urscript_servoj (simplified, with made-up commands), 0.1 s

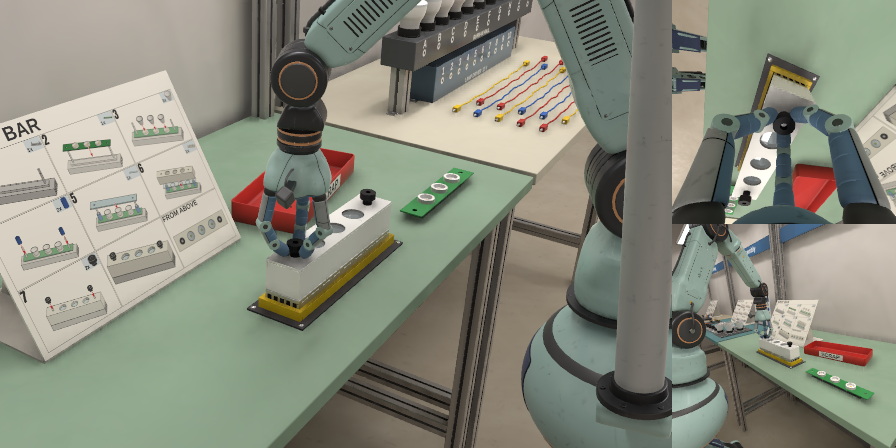R joints -21 14 115 -5 42 34, 382 151 100, 0 0 -100, 99 -15 1, 19, tips 0 -17 146, 15 8 146, -16 9 146. Torso joints 256. Base. Camera -145 1024 647, 42 -79 -45, -87 -49 5
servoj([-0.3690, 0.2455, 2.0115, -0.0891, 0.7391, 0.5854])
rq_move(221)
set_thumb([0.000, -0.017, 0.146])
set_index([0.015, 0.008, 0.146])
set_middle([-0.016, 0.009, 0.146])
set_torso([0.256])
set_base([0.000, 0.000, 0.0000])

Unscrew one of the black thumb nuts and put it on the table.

servoj([-0.3657, 0.2431, 2.0083, -0.0842, 0.7431, 0.1322])
rq_move(247)
set_thumb([0.000, -0.004, 0.139])
set_index([-0.003, -0.001, 0.135])
set_middle([0.005, -0.002, 0.134])
